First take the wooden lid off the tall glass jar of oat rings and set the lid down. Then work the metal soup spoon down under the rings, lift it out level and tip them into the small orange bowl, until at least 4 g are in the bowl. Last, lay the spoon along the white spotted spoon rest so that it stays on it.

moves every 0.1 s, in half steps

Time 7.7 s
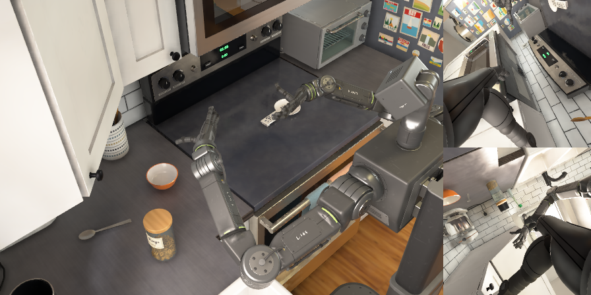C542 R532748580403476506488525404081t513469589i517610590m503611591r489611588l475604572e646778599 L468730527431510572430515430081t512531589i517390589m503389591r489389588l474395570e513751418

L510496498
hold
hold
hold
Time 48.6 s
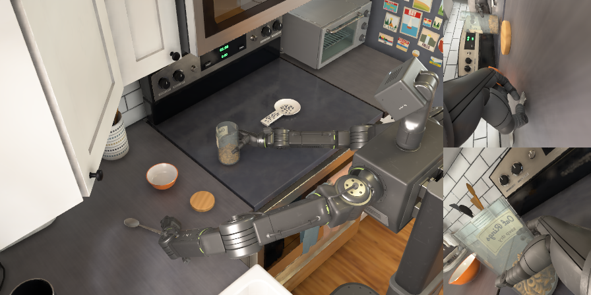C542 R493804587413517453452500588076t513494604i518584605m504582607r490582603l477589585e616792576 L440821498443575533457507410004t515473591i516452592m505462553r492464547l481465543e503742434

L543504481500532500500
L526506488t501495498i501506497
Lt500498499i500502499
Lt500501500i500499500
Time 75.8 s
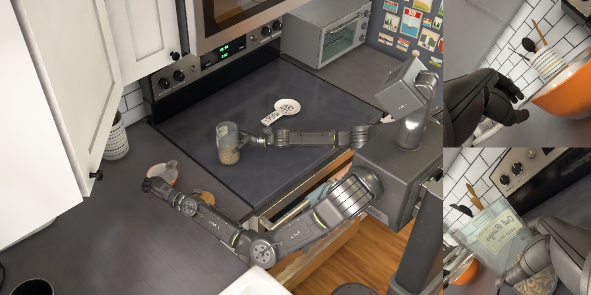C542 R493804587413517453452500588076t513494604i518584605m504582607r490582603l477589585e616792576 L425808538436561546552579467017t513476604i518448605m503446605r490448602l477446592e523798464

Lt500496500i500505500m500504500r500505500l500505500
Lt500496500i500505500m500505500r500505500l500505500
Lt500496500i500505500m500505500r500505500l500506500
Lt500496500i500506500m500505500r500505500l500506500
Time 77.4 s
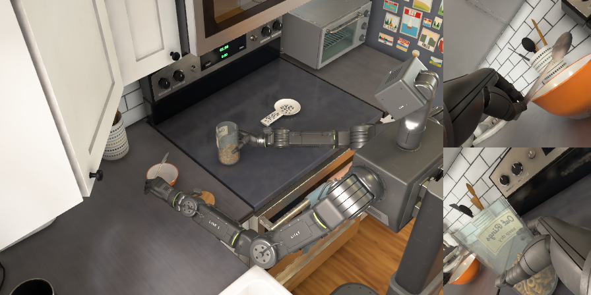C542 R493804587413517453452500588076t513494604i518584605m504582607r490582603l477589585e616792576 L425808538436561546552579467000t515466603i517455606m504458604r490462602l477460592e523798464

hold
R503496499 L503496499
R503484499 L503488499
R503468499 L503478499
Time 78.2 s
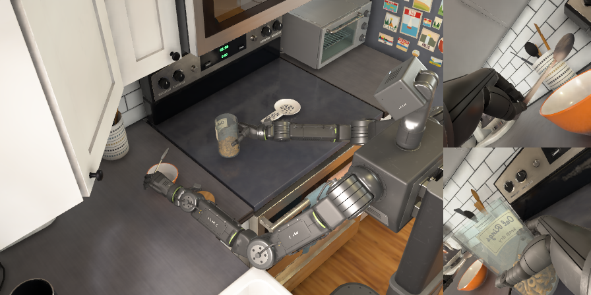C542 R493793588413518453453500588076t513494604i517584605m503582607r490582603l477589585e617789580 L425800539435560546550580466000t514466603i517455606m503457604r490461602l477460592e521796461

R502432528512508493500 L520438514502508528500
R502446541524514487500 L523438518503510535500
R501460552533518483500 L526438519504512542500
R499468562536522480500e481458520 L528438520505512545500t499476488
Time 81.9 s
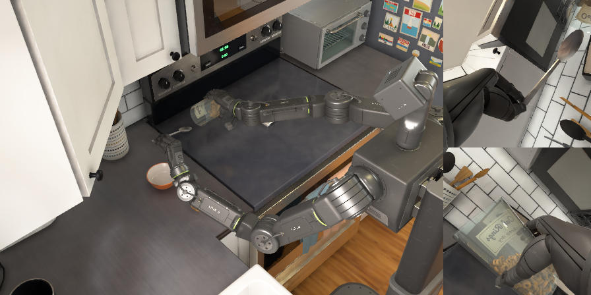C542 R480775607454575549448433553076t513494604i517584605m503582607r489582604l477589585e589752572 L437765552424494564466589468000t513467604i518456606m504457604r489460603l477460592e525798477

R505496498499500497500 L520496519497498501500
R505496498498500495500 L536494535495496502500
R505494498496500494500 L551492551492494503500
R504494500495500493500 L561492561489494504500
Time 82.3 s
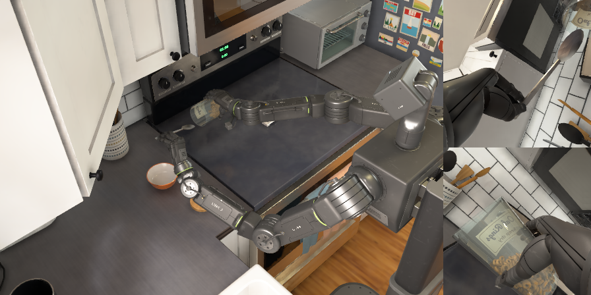C542 R480775607456576548446435554076t513494604i517584605m503582607r489582604l477589585e588751572 L441764556423495563466588466000t513467604i518456606m504457604r490460603l477460592e527799479

R504494500494498490500 L564492565489494504500
R505494498494498490500 L565496567488496505500
R505494498494498490500 L563502566488496505500
R505494498495498493500 L561506566490498506500
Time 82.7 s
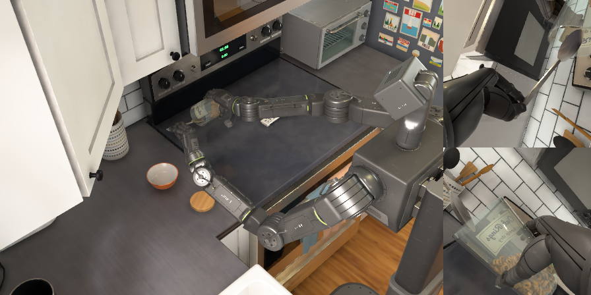C542 R480775607460580545443439555076t513494604i517584605m503582607r489582604l477589585e588750571 L450764566421497561466585460000t513467604i518456606m504457604r490460603l477460592e531801482

R505496498496500494500 L557512561
L550512553
R505496498499500497500 L546514547502502501500
L542514543503502499500
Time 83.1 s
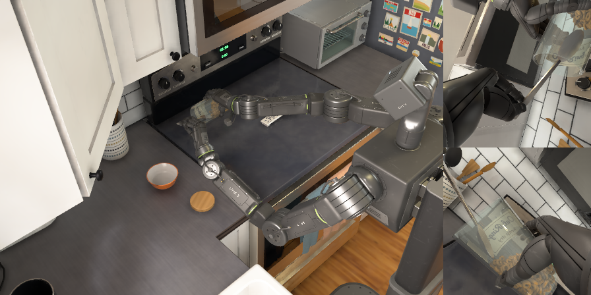C542 R480775607462581544441442556076t513494604i517584605m503582607r489582604l477589585e587749570 L457766575421497561464583457000t513467604i518456606m504457604r490460603l477460592e535802488

L540514542504500497500
L540514542504500495500
L540514542504500495500
L535514537504500495500
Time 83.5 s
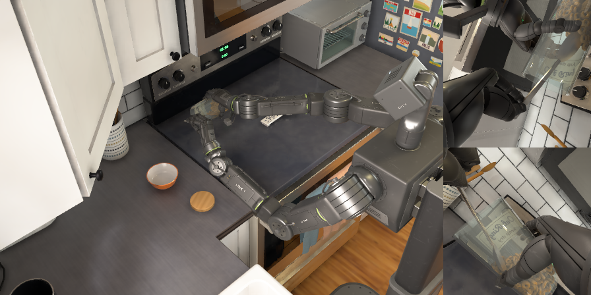C542 R480775607462582544441442556076t513494604i517584605m503582607r489582604l477589585e587749570 L462769581421497561465584459000t513467604i518456606m504457604r490460603l477460592e541803493

L530510530
L522506519504500497500t499476488m500503499r502508495
L514504511
L509500504
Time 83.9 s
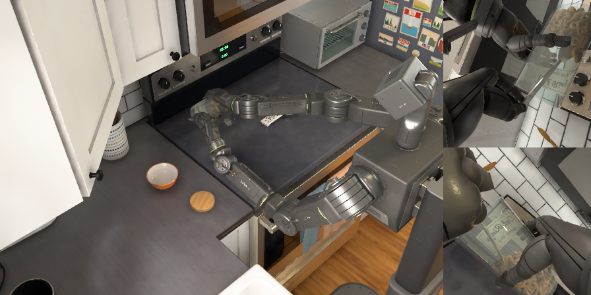C542 R480775607462582544441442556076t513494604i517584605m503582607r489582604l477589585e587749570 L466771586421497561467586461000t513467604i518456606m504457605r491460602l477460592e544803497

Lr500506496
hold
hold
hold
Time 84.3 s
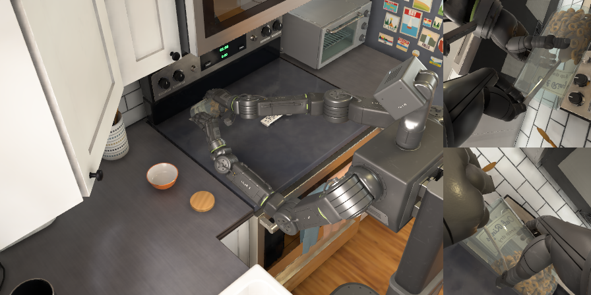C542 R480775607462582544441442556076t513494604i517584605m503582607r489582604l477589585e587749570 L466771586421497561467586461000t513467604i518456606m504457605r491460602l477460592e545803498

hold
hold
R508496497
hold
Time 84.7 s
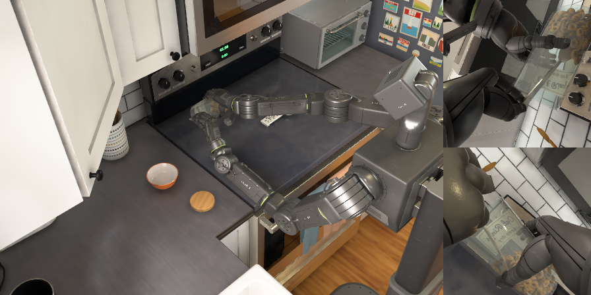C542 R480775607462582544441442556076t513494604i517584605m503582607r489582604l477589585e587749570 L466771586421497561467586461000t513467604i518456606m504457605r491460602l477460592e545803498

hold
hold
hold
Lt500477489
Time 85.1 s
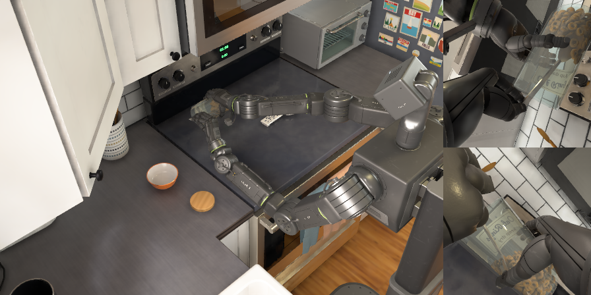C542 R480775607462582544441442556076t513494604i517584605m503582607r489582604l477589585e587749571 L466771586421497561467586461000t513467604i518456606m504457605r491460602l477460592e545803498

hold
hold
hold
L504500497503500499500
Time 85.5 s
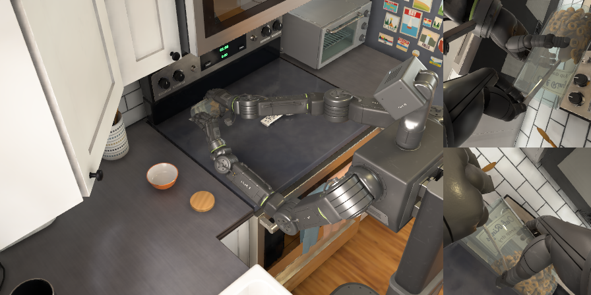C542 R480775607462582544441442556076t513494604i517584605m503582607r489582604l477589585e587749571 L466771586421497561467586461000t513467604i518456606m504457605r491460602l477460592e545803498

L502504496507500495500
L501508494512500490500
L499512493518500486500e509496513
L497514492519500485500e506496510
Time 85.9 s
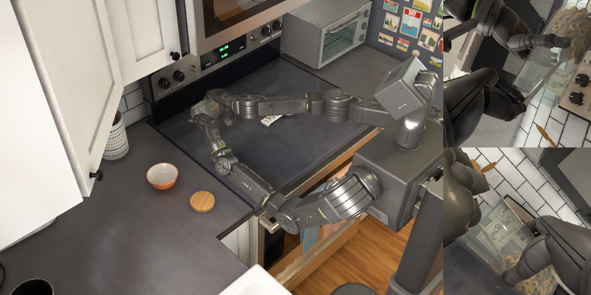C542 R480775607462582544441442556076t513494604i517584605m503582607r489582604l477589585e587749570 L466772586421498561471589465000t513467604i518456606m504457605r491459602l477460592e546803499

L494514490521500484500e505496509
L493512488522500482500e505498509
L494512486522500482500e503498508
L492510485522500482500e500498504
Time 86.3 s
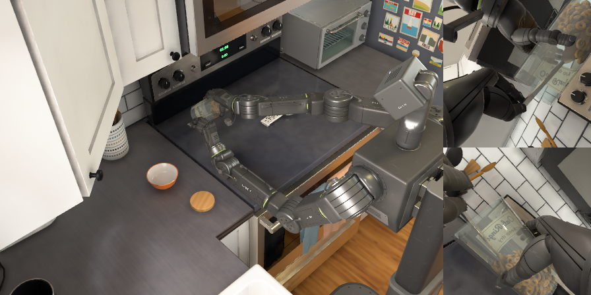C542 R480775607462582544441442556076t513494604i517584605m503582607r489582604l477589585e587749570 L464774584421498561479595476000t513467604i518457606m504457605r490459602l477460592e547803499

L489508481522500482500e499498502
L486506478520500481500e497498501
L484504474520498483500e495498497
L477498469e484500488
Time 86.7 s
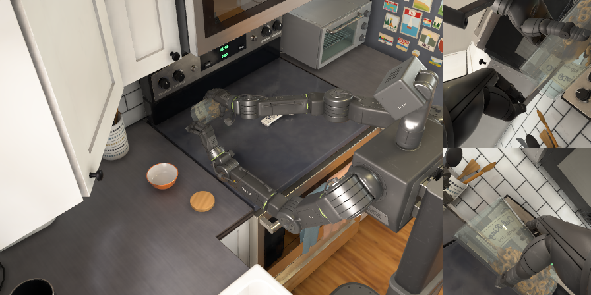C542 R480775607462582543441442556076t513494604i517584605m503582607r489582604l477589585e587749571 L462776581421499561488598487000t513467604i518457606m504457605r490459602l477460592e547803499

L472494462e474500476
Rt502550496i500474502m500476496r500498500 L466490455504500497500t501476489
L464488451
L463488448
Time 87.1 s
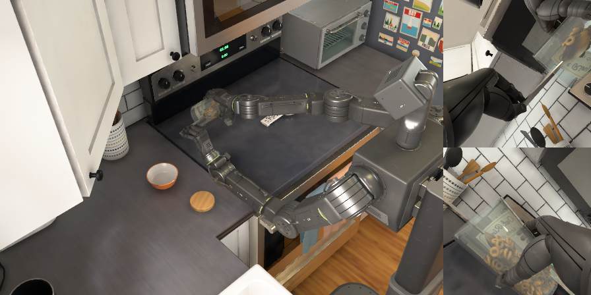C542 R480775607462582543441442556076t513494604i517584605m503582607r489583603l477589585e587749570 L458775576420499560491599490000t513467604i518457606m504457605r490459602l477460592e544804495

L462488450
L461490448
L459490447
L459492447
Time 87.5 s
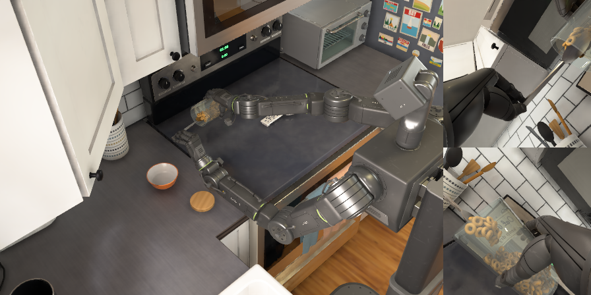C542 R480775607462582543441442556076t513494604i517584605m503582607r489583603l477589585e587749570 L451774567420499561491599490000t513467604i518457606m504457605r490459602l477460592e539804489

L459494447
L460494445
L458496444
L458500444500498500500
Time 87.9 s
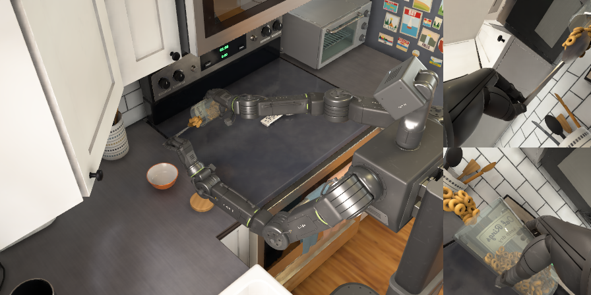C542 R480775607462582543441442556076t513494604i517584605m503582607r489583603l477589585e587749571 L444774559421499561491599490000t513467604i518457606m504457605r490459602l477460592e534803483

L459504447499496502500
L461508448499494502500t502476488
L461510448497492501500
L461512448
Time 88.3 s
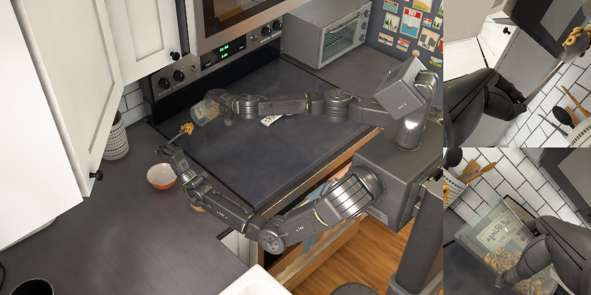C542 R480775607462582544441442556076t513494604i517584605m503582607r489583603l477589585e587749571 L437775551419499559491599489000t513467604i518457606m504457605r491459602l477460592e530802479

L461514448498494499500
L461514448498494499500
L459514447498492499500
L459514447497492501500
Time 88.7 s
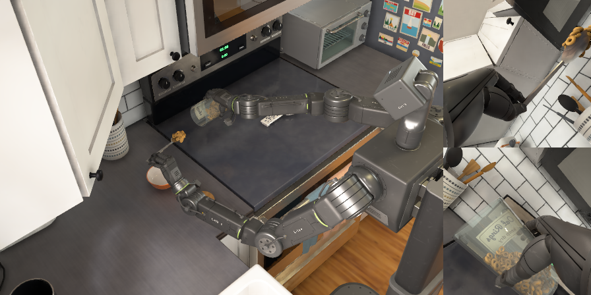C542 R480775607462582544441442556076t513494604i517584605m503582607r489583603l477589585e587749571 L431778543417500556491599488000t513467604i518457606m504457605r491459602l477460592e527800475

L462514446499492502500
L462514446497492501500
L462514446
L463514448498494499500
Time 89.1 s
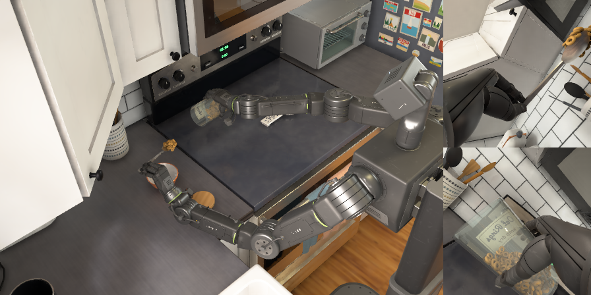C542 R480775607462582544441442556076t513494604i517584605m503582607r489583603l477589585e587749571 L424780535415500553491599486000t513467604i518457606m504457605r491459602l477460592e524798473

L466516452498494499500
L475522461490494497500
L484528470483494494500
L495536482474496490500
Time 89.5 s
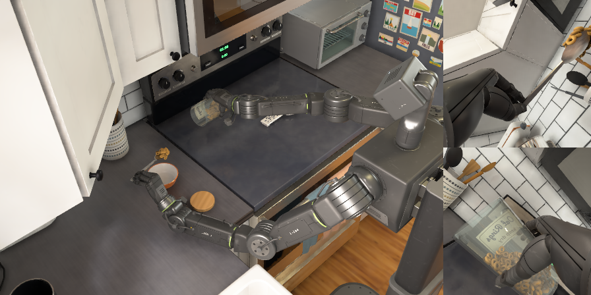C542 R480775607462582544441442556076t513494604i517584605m503582607r489583603l477589585e587749571 L419784528414503551493598482000t513467604i518457606m504457605r491459602l477460592e521796470

L502538487470496488500
L507538495467496486500
L511538496465494485500
L512534499463494484500
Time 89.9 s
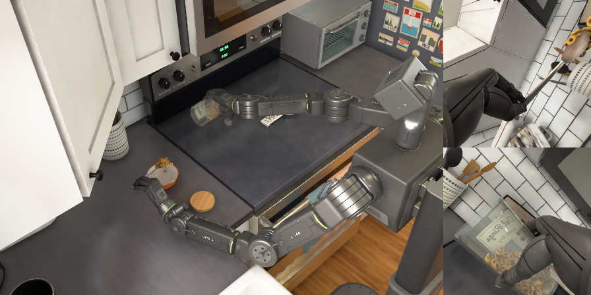C542 R480775607462582544441442556076t513494604i517584605m503582607r489583603l477589585e587749571 L419791527413517547500594466000t513467604i518457606m504457605r491459602l477460592e522797464

L513530502461492483500
L512520503462490482500
L511510505461490479500
L510498507461486474500
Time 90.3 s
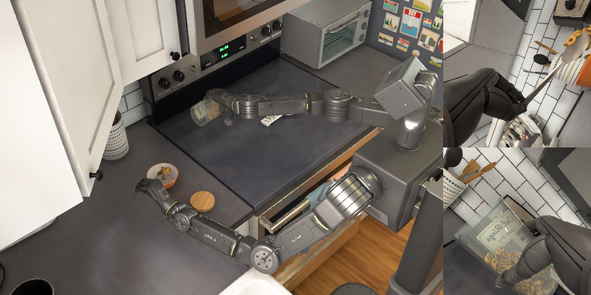C542 R480775607462582544441442556076t513494604i517584605m503582607r489583603l477589585e587749571 L420795527414534538511585449000t513467604i518457606m504457605r491459602l477460592e523798459

L508492506460484472500
L510486507461482470500
L507482508462480468500
L509480509462480468500
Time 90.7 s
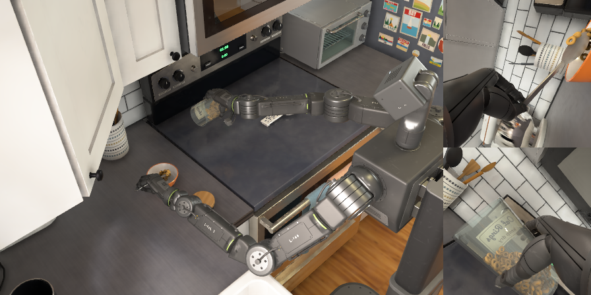C542 R480775607462582544441442556076t513494604i517584605m503582607r489583603l477589585e587749571 L421795528418553521528570435000t513467604i518457606m504457605r491459602l477460592e519794454

L507480508463480466500
L507480508461480465500
L507480508463482466500
L508480506468484471500
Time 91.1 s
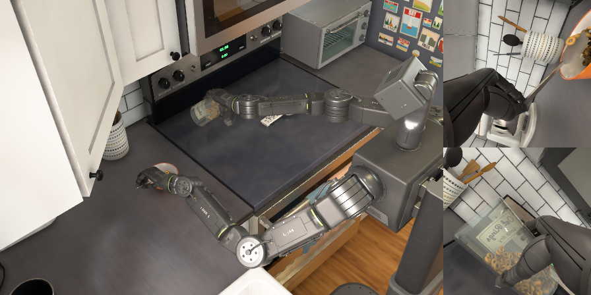C542 R480775607462582544441442556076t513494604i517584605m503582607r489583603l477589585e587749571 L421793528427569501547550427000t513467604i518457606m504457605r491460602l477460592e512785455

L506482505474488476500
L505488503483492485500
hold
hold
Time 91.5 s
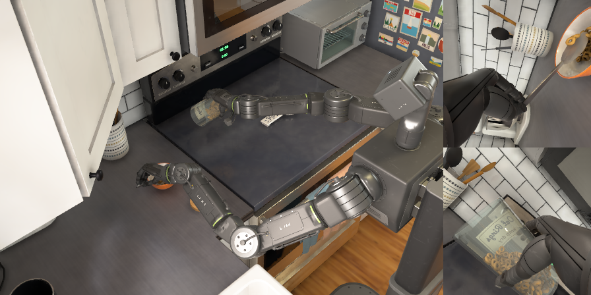C542 R480775607462582544441442556076t513494604i517584605m503582607r489583603l477589585e587749571 L422792529435575489555536425000t513467604i518456606m504457605r491460602l477460592e509781459

hold
Lt502476489m500504498r500505497
hold
hold
